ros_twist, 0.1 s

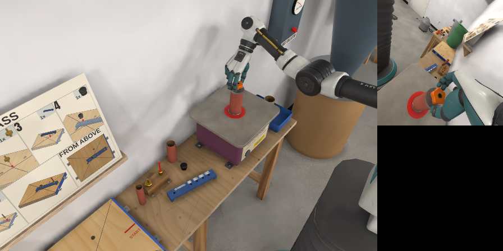R 602 -292 340, 0 0 -100, 6 100 0, 47, tips 15 16 125, 24 78 126, 6 78 125, -10 41 66, -21 39 59. Base. Camera 176 601 1099, 43 -55 -72, -81 -59 -2

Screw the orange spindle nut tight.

twist: {linear: {x: 0.000, y: 0.000, z: 0.000}, angular: {x: 0.01, y: 0.00, z: -0.03}}
gripper: {position: 0.044}
thumb: {thumb_x: 0.000, thumb_y: 0.049, thumb_z: 0.000}
index: {index_x: 0.000, index_y: -0.044, index_z: 0.000}
middle: {middle_x: 0.000, middle_y: -0.039, middle_z: 0.000}
ring: {ring_x: 0.000, ring_y: 0.000, ring_z: 0.000}
little: {little_x: 0.000, little_y: 0.000, little_z: 0.000}
cmd_vel: {linear: {x: 0.000, y: 0.000}, angular: {z: 0.00}}
